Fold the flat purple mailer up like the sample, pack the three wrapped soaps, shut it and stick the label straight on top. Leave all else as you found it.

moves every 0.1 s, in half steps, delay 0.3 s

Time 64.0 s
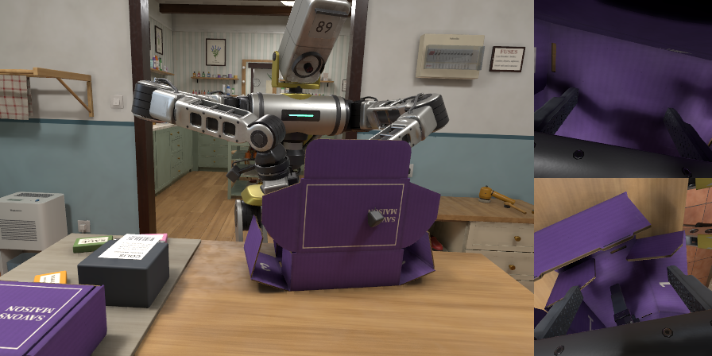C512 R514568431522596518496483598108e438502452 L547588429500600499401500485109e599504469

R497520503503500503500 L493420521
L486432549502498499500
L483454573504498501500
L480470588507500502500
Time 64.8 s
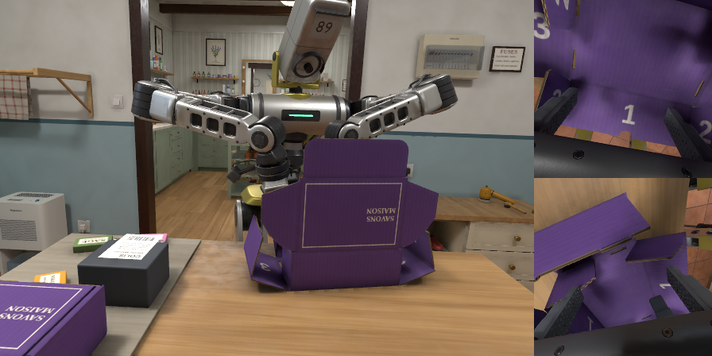C512 R513568431521596517496484599106e438502452 L542570453500600504401500484110e605490474

L488550563
L494570531
L503540487
L508494454
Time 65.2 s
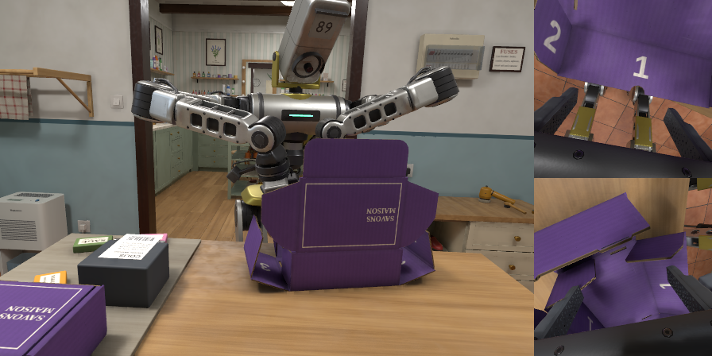C512 R513568431521596517496484599107e438502452 L539576469499600504401500484110e604489474

L510472445494500500500
L507472448485500498500
L508478446478498496500
L509484442476498496500e491474505
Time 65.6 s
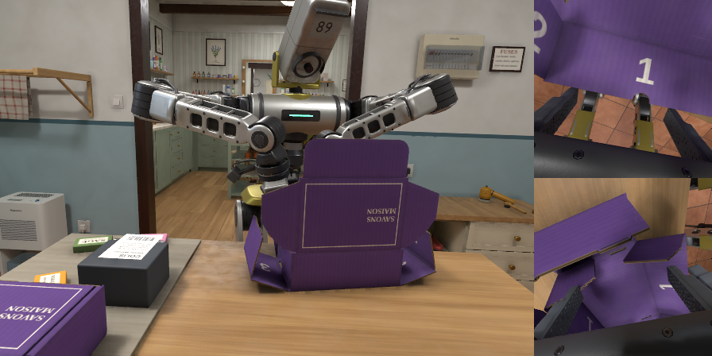C512 R513568430521596516497485599108e438502452 L540576462499600502401500485109e605491473

L511492447478498496500
L509498456480498495500
L505500472
hold
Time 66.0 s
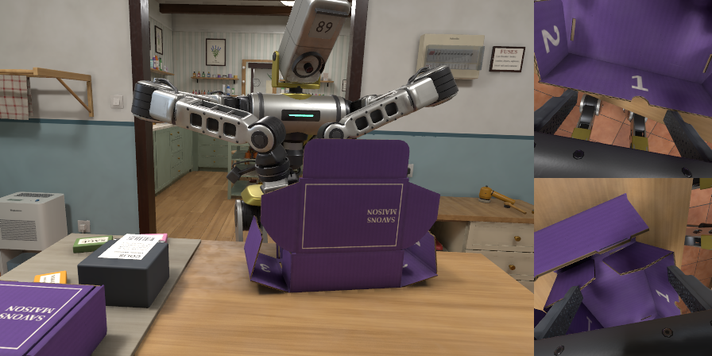C512 R513568430521596516496485599108e438502452 L541572452501599487401499485110e604486475

L501500496498498499500
L501502496
hold
R497516505
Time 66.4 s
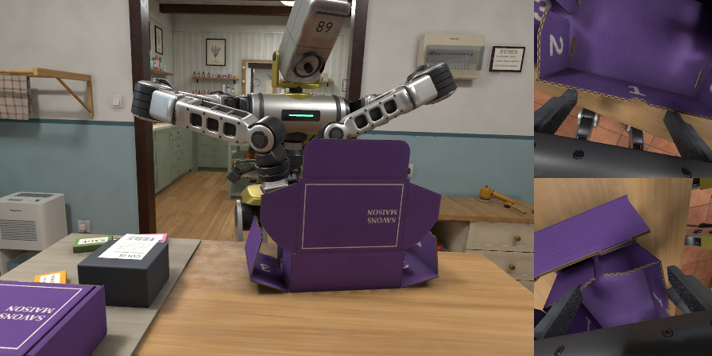C512 R513568430521596516497485599108e438502452 L542572450502599483401500485110e603486474

R497518497502500501500
R495520489496498501481
R491520484494488502500
R488518487496478501470
R491516490492482500500
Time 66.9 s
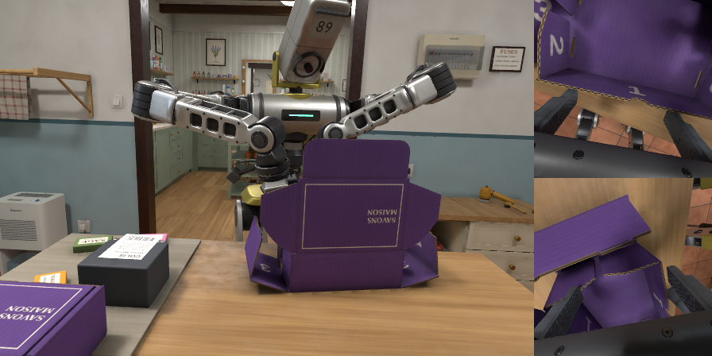C512 R513569430521597513496487599108e437502452 L542572450503598483401500485110e603486474

R495516497490492501493 L505496503501498502500
R497516497492498500500 L535484528501500510500
L565472549499500521500e606482562
L583472538497502534500e638494595
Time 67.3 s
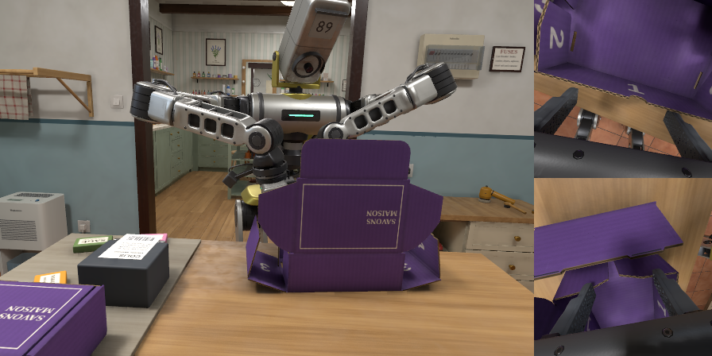C512 R512570426521598506485497599067e436502453 L542572450502599483401500484110e604486475

L587478514498504544500e648526619
L592484502499504548500e642556640
Re504498499 L595484499497502551500e615572649
L592484487495500551500
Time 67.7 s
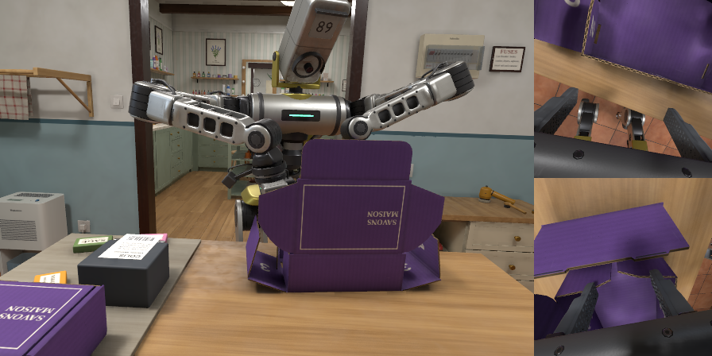C512 R512570426521598505485498599067e436502453 L558566457479596481404476486110e631486493

L591486463486496549500
L581494432476488540500
L555504398466476522500
L525522379467472507500e491512461
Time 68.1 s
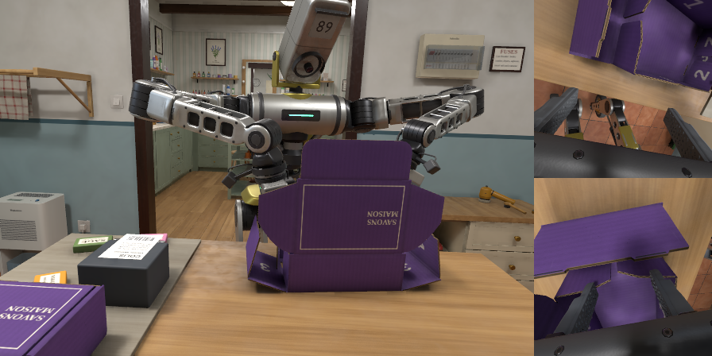C512 R512570426521598505485498599067e436502453 L578563454445580477420442488110e650501522

L502550385476480502500e480512427
L491558413488490501500
L492538455496496499500
L494512487498500499500
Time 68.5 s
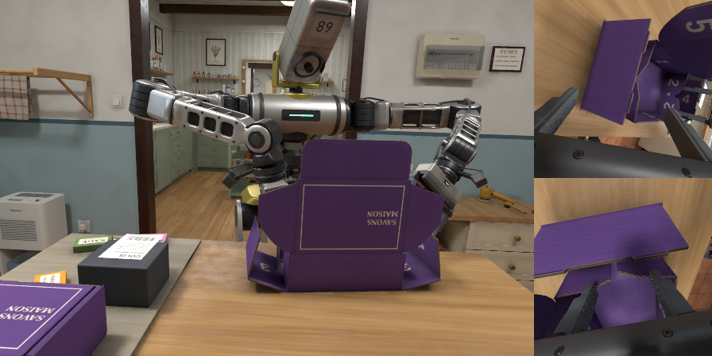C512 R512570426521598505485498599067e436502453 L586568431443566451429431489110e649506517

hold
hold
hold
L498500499
